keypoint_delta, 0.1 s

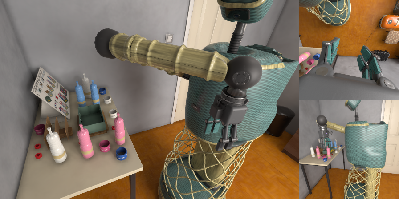R 248 375 373, 1 100 -1, 20 -1 -98, 64. Base. Camera 737, 3 54 84, 100 -5 0

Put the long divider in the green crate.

R450507519507500501493500498 B500500500
